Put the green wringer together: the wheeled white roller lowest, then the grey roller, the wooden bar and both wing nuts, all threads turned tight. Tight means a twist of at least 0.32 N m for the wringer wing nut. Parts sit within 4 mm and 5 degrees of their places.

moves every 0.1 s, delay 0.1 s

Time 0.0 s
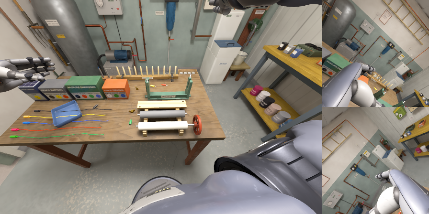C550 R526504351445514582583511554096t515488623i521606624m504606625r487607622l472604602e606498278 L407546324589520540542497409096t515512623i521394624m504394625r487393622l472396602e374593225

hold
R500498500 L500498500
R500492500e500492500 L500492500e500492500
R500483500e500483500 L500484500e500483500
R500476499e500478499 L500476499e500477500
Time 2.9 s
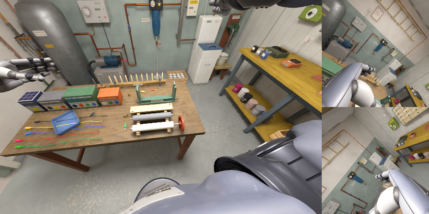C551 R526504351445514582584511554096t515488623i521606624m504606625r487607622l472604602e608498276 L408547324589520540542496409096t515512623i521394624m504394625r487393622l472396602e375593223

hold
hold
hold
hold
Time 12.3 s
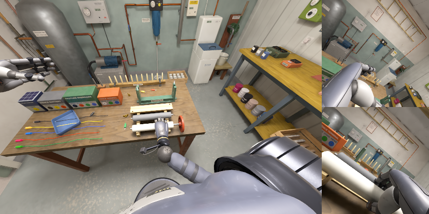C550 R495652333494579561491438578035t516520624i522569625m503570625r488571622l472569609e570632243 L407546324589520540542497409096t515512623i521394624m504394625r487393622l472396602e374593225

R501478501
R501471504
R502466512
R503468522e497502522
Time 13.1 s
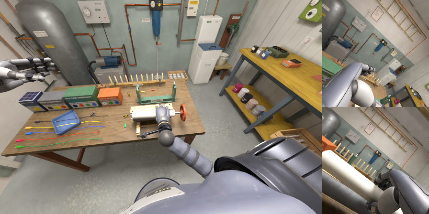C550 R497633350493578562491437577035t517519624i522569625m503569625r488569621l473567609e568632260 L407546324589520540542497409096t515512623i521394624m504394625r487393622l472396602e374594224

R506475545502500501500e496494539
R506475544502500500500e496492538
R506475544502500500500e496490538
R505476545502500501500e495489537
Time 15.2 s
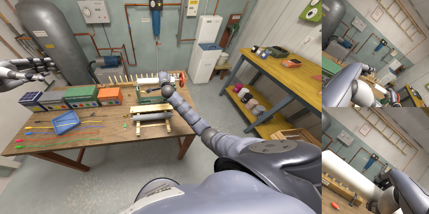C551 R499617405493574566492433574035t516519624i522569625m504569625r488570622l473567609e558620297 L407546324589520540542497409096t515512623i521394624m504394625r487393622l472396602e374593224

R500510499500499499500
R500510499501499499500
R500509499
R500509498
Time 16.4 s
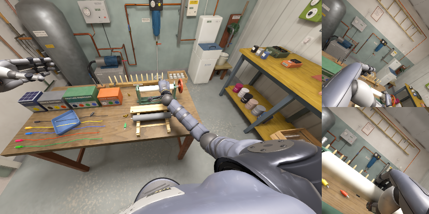C551 R499636405493574567489433573035t515519624i520569625m505569625r488570622l472568609e556624292 L407546324589520540542497409096t515512623i521394624m504394625r487393622l472396602e374593224

R501517498
R500514498
R499511498
R500507498
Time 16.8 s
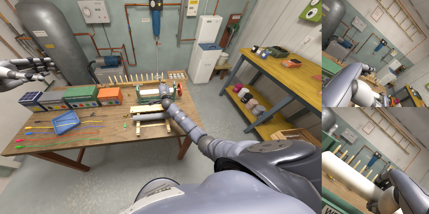C551 R499643405493574567489433574035t515519624i520569625m505569625r488570622l472568609e554625290 L407546324589520540542497409096t515512623i521394624m504394625r487393622l472396602e374593224

R501504498
R500501498
R500499498
hold
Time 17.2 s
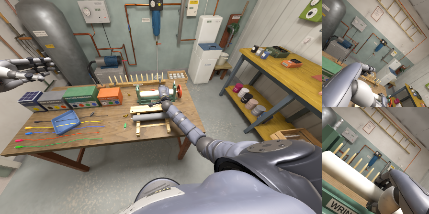C551 R499647405493574567489433573035t515519624i520569625m505569625r488570622l472568609e553625289 L407546324589520540542497409096t515512623i521394624m504394625r487393622l472396602e374593224

hold
R500500499t499524494i500489497m500494498r500496499l500499500
Rt500499500i500499500m500499500r500499500l500499500
Rt500499500i500502500m500501500r500502500l500502500
Rt500498500i500503500m500503500r500503500l500503500
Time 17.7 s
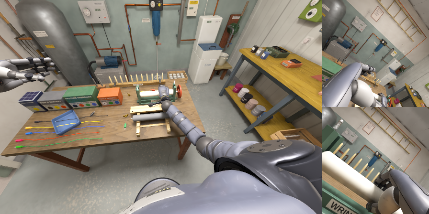C550 R499646405493574567489433573039t515516625i520570625m504570626r488570622l472568609e552625290 L407546324589520540542497409096t515512623i521394624m504394625r487393622l472396602e374593225

Rt500498500i500504500m500504500r500505500l500505500
Rt500495499i500507500m500508500r500508500l500511500
Rt500494500i500509500m500509500r500509500l501511500
Rt500497500
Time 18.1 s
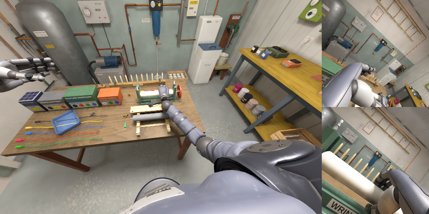C550 R499647405493574567489433573051t515512624i520578625m504578626r488579622l472579609e552625290 L407546324589520540542497409096t515512623i521394624m504394625r487393622l472396602e374594225

Ri501504500l500505500
Rt500501500
Rt500501500
Rt500501500
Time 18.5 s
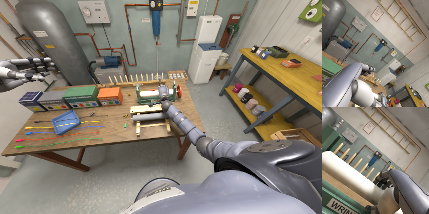C550 R499647405493574567489433573055t515511624i521582625m504581626r488582622l472584609e552625290 L407546324589520540542497409096t515512623i521394624m504394625r487393622l472396602e374593225

hold
hold
hold
hold
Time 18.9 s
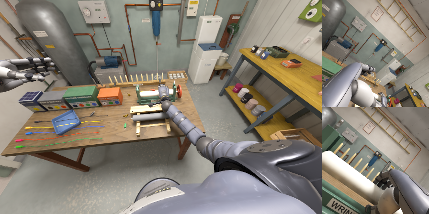C550 R499647405493574567489433574055t515512624i521582625m504581626r488582622l472584609e552625290 L407546324589520540542497409096t515512623i521394624m504394625r487393622l472396602e374593225

R500500501
hold
R500500500
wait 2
R501496497
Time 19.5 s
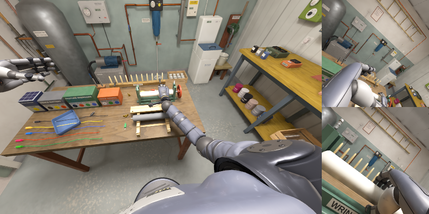C550 R499647405493574567489433573055t515512624i521582625m504581626r488582622l472584609e552625290 L407546324589520540542497409096t515512623i521394624m504394625r487393622l472396602e374593225

R501490493
R501483486e514501496
R500478480
R498479473499500500500
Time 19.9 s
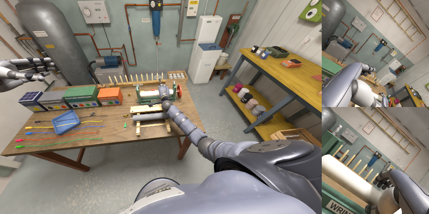C550 R500642401493574567489433573055t515512624i521582625m504581626r488582622l472584609e557626287 L407546324589520540542497409096t515512623i521394624m504394625r487393622l472396602e374593225

R494483466498500500500t500497500i500503500m500503500r500503500l500503500
R489489459497500500500
R485494455496500500500t500498500
R483496453496501500500e496509476
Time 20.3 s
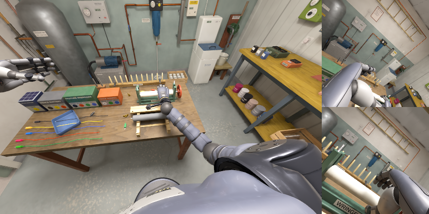C550 R496635385493576564489436576060t515509624i521584625m504584626r488584622l472587609e559630279 L407546324589520540542497409096t515512623i521394624m504394625r487393622l472396602e374594225

R483497452496501500500e496508477
R483498451496501500500e500505483
R483499451496501500500e501503486
R487502453497501500500e506501490
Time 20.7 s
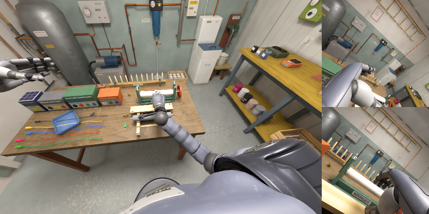C550 R489634364494580560491440579060t515509624i521584625m504584626r488585622l472587609e559632270 L407546324589520540542497409096t515512623i521394624m504394625r487393622l472396602e374593225

R492505456497500500500e507502486
R497507466e506502483
R500508477e505502484
R501505488e504501491
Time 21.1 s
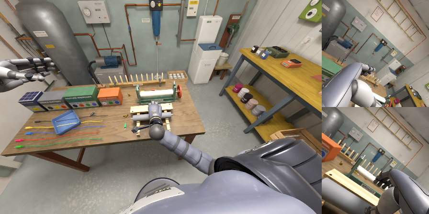C550 R486637348494582557491442581060t515509624i521584625m504584626r488585622l472587609e561633264 L407546324589520540542497409096t515512623i521394624m504394625r487393622l472396602e374594225

hold
hold
hold
hold
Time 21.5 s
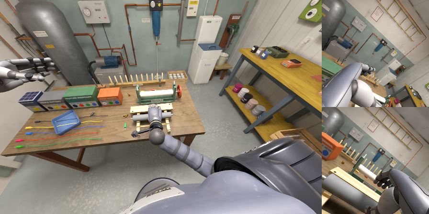C550 R486637346494582557491443581060t515509624i521584625m504584626r488585622l472587609e562633263 L407546324589520540542497409096t515512623i521394624m504394625r487393622l472396602e374593225

hold
R500508503t500503500i500499500m500499500r500497500l500497500
R500516506t500512499i500494499m500497499
R499521509t500504500i500498500m500499500
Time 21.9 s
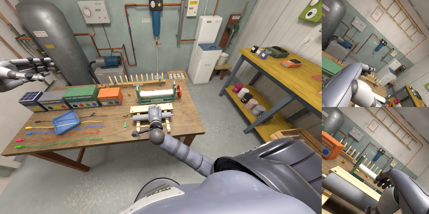C550 R486641347494582557491443581054t515513624i521582625m504583625r488582622l472584609e562633263 L407546324589520540542497409096t515512623i521394624m504394625r487393622l472396602e374594225

R499524510t500512499i500493500m500495500
R499522509t500495500i500501500m500499500
R499518507i500501500
R500513505t500492500m500502500
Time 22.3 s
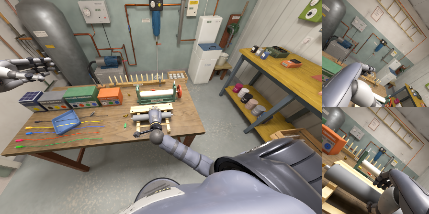C550 R485649350494582557491443581048t515517624i521579625m504580625r488582622l472584609e562633263 L407546324589520540542497409096t515512623i521394624m504394625r487393622l472396602e374594225

R500508503t500497500
hold
R500501500
hold
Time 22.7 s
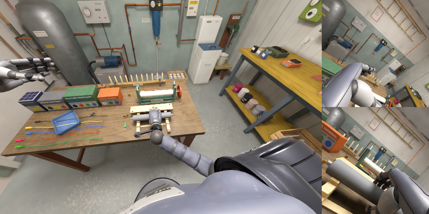C550 R485652351494582557491443581055t515512624i521581625m504582625r488582622l472584609e561633264 L407546324589520540542497409096t515512623i521394624m504394625r487393622l472396602e374593225

Rt500506500i500495500m500495500r500495500l500495500
hold
Ri500495500m500495500r500495500l500496500
Rt500504500i500495500m500495500r500494499l500495500
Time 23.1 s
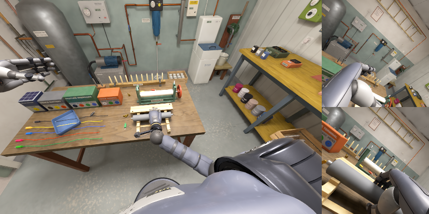C550 R485652351494582557491443581046t515517624i521577625m504577625r488577622l472579609e561633263 L407546324589520540542497409096t515512623i521394624m504394625r487393622l472396602e374593225

Ri500495500m500495500r500494499
Rt500503500i499500500m500495500r500498500l501495500
Rt500504500i500498500m500499500l501495500
Rt501515498i500492499m500497499r500498500
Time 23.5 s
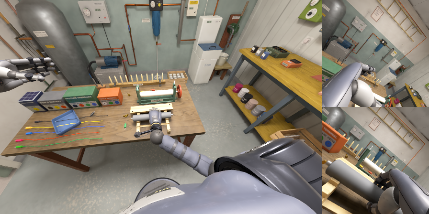C550 R485652352494582557491443581041t515518624i521574625m504574626r488574622l472574609e561633264 L407546324589520540542497409096t515512623i521394624m504394625r487393622l472396602e374594225

Rt502525494i500486497m500494498r500496499l500498500
Rt502527492i499485496m500492497r500495499
Rt502528492i499483496m500490497l500498500
hold
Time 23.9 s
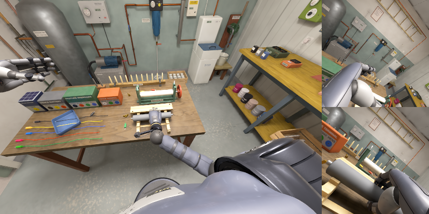C550 R485652351494582557490443581037t515521624i521573625m504573625r487574622l473572609e561633264 L407546324589520540542497409096t515512623i521394624m504394625r487393622l472396602e374593225

hold
Rm500491498
hold
R500497500e501499503
R500492500e501499504
R501482501e500499504
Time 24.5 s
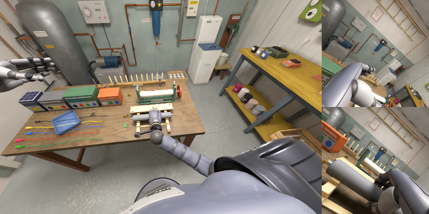C550 R485652351494582557490443582037t515520624i521572625m504572625r487573622l473571609e562633264 L407546324589520540542497409096t515512623i521394624m504394625r487393622l472396602e374594225

R501471503e499499507
R502464510
R505463520
R508464530501500501500
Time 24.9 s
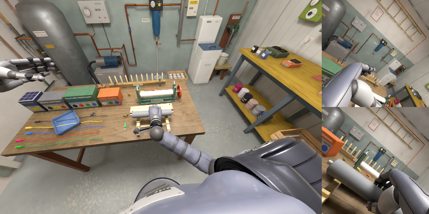C550 R486640355494582557491443581037t516520625i520572625m504572625r487572622l473570609e561632270 L407546324589520540542497409096t515512623i521394624m504394625r487393622l472396602e374593225

R509466538502500501500
R510467543e499488536
R511467544e500486537
R510468543502500500500t501530491i500485496m501493498l500499500e499485535
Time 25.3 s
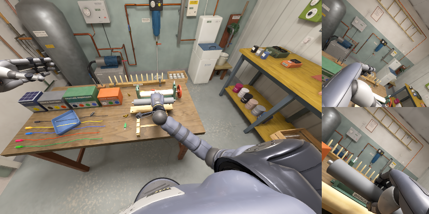C550 R490627371493581558491442581037t516520625i520572625m504572625r487572622l473570609e560627284 L407546324589520540542497409096t515512623i521394624m504394625r487393622l472396602e374593224

R508472541e497485532
R506478540e495485529
R502485539e492485525
R499491536e491486522
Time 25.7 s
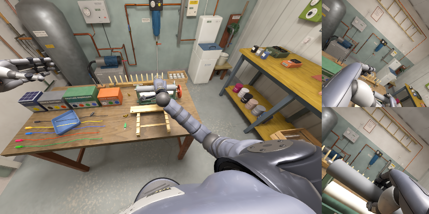C550 R493617390493580559491440580037t516520625i521572625m504572625r487572622l473570609e558621296 L407546324589520540542497409096t515512623i521394624m504394625r487393622l472396602e374593224

R497496531e490489518
R497498523e492492513
R498499514t500530491l500499500e494494507
R499498506e497497503
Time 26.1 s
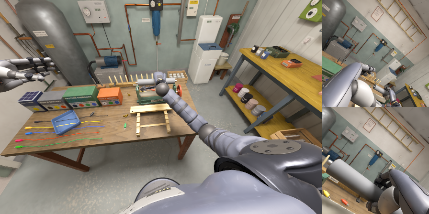C551 R492616402493580559491441580037t516520625i521572625m504572625r487572622l473570609e555617302 L407546324589520540542497409096t515512623i521394624m504394625r487393622l472396602e374593224

Re499499501
hold
R500498499
hold
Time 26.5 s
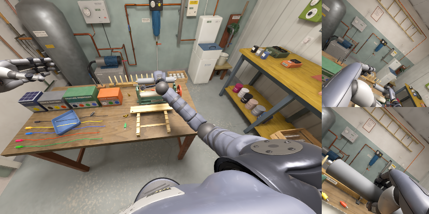C550 R492616404493580559491440580037t515520625i521571625m504572625r487572622l473569609e554617303 L407546324589520540542497409096t515512623i521394624m504394625r487393622l472396602e374594224

hold
R500499498
R500502498
R500506499501500499500
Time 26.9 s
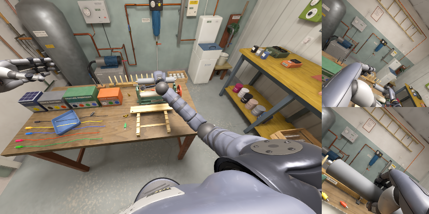C550 R492617404493580559491440580037t515520625i521571625m504572625r487572622l473569609e554617302 L407546324589520540542497409096t515512623i521394624m504394625r487393622l472396602e374594224

R500508499501499499500
R500510499
R501511499
R500511499
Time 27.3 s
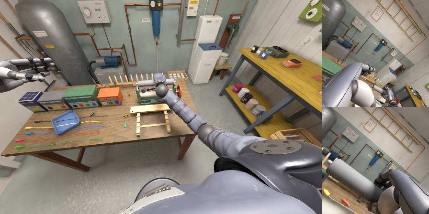C550 R492622404493580560490440579037t515520625i521571625m504572625r487572622l473569609e555618301 L407546324589520540542497409096t515512623i521394624m504394625r487393622l472396602e374594224

R500511499
R500511499
R501511498500500499500
R500510498t499530491i500486497m500493498
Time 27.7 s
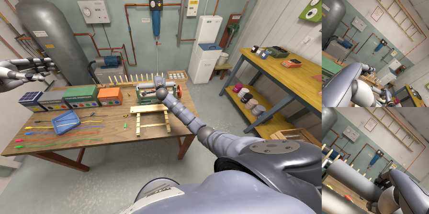C550 R492628404494580560490440579037t515520625i521571625m504572625r487572622l473569609e554619299 L407546324589520540542497409096t515512623i521394624m504394625r487393622l472396602e374594224

R500511499
R500511499
R500510499
R500508499e502501500
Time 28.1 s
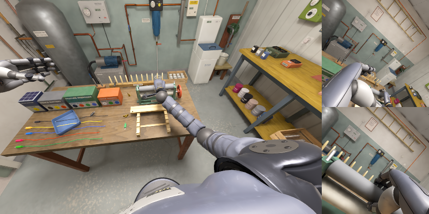C550 R492633404494580560489440579037t515520625i521571625m504572625r487572622l473570609e553620298 L407546324589520540542497409096t515512623i521394624m504394625r487393622l472396602e374594225

R500505499
R501502499
R500501499
hold
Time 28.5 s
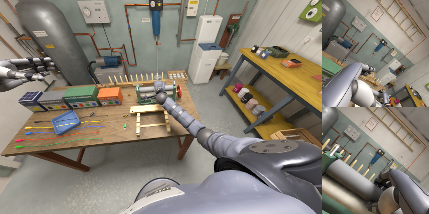C550 R492635404494580560489440579037t515520625i521571625m504572625r487572622l473570609e554620298 L407546324589520540542497409096t515512623i521394624m504394625r487393622l472396602e374593225

hold
hold
R500499500
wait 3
R500500500t500519496i500492498m500496499r500498500
Rt500503500i500499500m500499500r500499500l500499500
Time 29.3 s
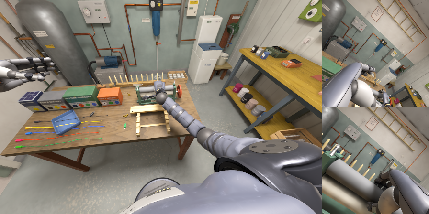C550 R492635404494580560489440579037t515520625i521571625m504572625r487572622l473570609e554620298 L407546324589520540542497409096t515512623i521394624m504394625r487393622l472396602e374593225

Rt500499500i500501500m500501500r500501500l500501500
Rt500498500i500503500m500503500r500503500l500503500
Rt500498500i500504500m500504500r500504500l500505500
Rt500495500i500506500m500506500r500506500l500509500
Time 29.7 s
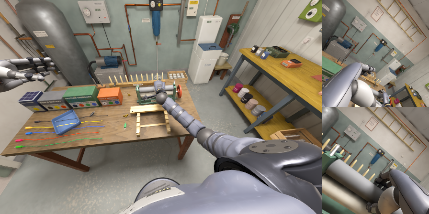C550 R492635404494580560489440579043t515517625i521574626m504574626r487574622l473572609e554620298 L407546324589520540542497409096t515512623i521394624m504394625r487393622l472396602e374593225

Rt500492499i500508500m500508500r500508500l500513500
Rt500495500
Rt500498500
hold
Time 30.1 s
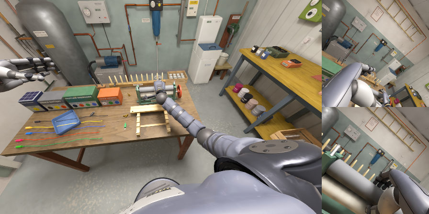C550 R492636404494580560489440579057t515510625i521582626m504583626r487583622l473585610e554620298 L407546324589520540542497409096t515512623i521394624m504394625r487393622l472396602e374593225

Rt500501500
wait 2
R501496497
R501491493
R501482488
R500477484498500500500
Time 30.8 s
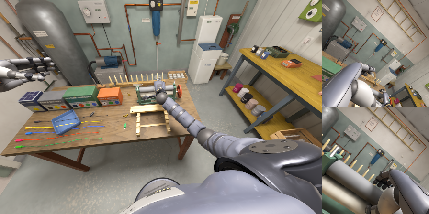C550 R492633402494580560489440579057t515511625i521582626m504583626r487583622l473585610e555621297 L407546324589520540542497409096t515512623i521394624m504394625r487393622l472396602e374593225

R498478480495500500500
R495484478492500499500t500496500i500504500m500504500r500505500l500504500
R491491477488500499500t500490500i500510500m500510500r500510500l500509498
R488497477484500498500
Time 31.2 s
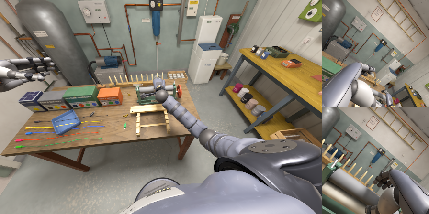C550 R491625393494585553489447584061t515509625i521585626m504585626r487586622l473588609e555621297 L407546324589520540542497409096t515512623i521394624m504394625r487393622l472396602e374593225

R487501477482501498500
R486502477482501498500e482494508
R486503477482500498500e485492511
R487505478483500498500e490490514
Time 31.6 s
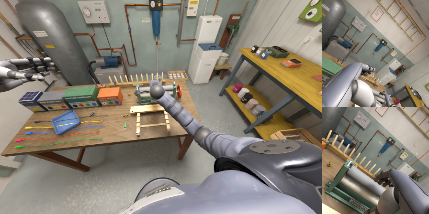C550 R485626382497596529489470595076t515501625i521592626m504592626r487593622l473594607e548619301 L407546324589520540542497409096t515512623i521394624m504394625r487393622l472396602e374594225

R490513481486501499500e494494508
R493522485490501499500
R496530490494500500500
R499533493
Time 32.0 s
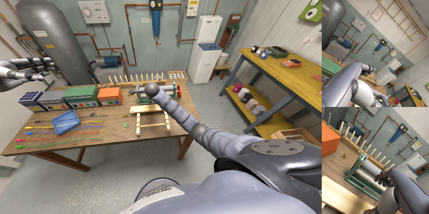C550 R481631375499599513489487599077t515501625i521592626m504593626r487593622l473594607e547617302 L407546324589520540542497409096t515512623i521394624m504394625r487393622l472396602e374593225

R501526496
R501516498
R501508500
hold
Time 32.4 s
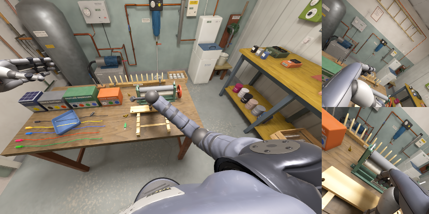C550 R481643372498599510489490599077t515501625i521592626m504593626r487593622l473594607e548621298 L407546324589520540542497409096t515512623i521394624m504394625r487393622l472396602e374593225

hold
hold
R501508500r500497500l500497501
R501518499t501508500i500496500m500498499
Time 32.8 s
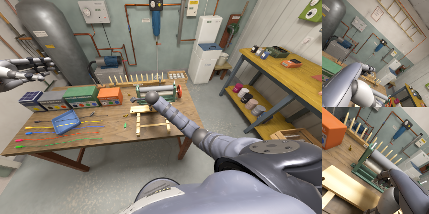C550 R481643373498599511489489599077t515501625i521592626m504593626r487593622l473594607e548621298 L407546324589520540542497409096t515512623i521394624m504394625r487393622l472396602e374593225

R500523499t500502500i500497500m500497500
R500522500t500506500i500497500
R500516500t501516499i500491500m500494500
R500510499t500504500i500498500m500499500
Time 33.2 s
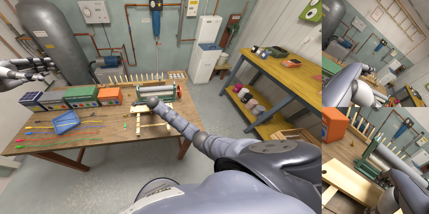C550 R481652373498599510489490599067t515507625i521589626m504590625r487590622l473591608e548622295 L407546324589520540542497409096t515512623i521394624m504394625r487393622l472396602e374593225

R500505499t500494500i500502500
Rt499489500i500505500
Rt500494500
Rt500503500i500496500m500496500r500496500l500494501
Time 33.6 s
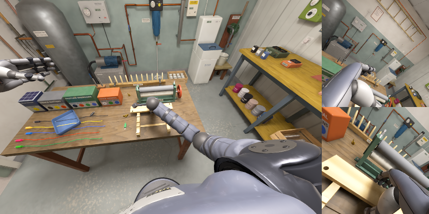C550 R481654372498599510489489599070t515504625i521589626m504589625r487590622l473591608e548623294 L407546324589520540542497409096t515512623i521394624m504394625r487393622l472396602e374593225

Rt500504500i500496500m500495500r500495500l500493501
Rt500504500i500496500m500495500r500495500l500494500
Rt500503500i500496500m500495500r500495500l499496500
Rt500503500i500496500m500501500r500495500l499496500
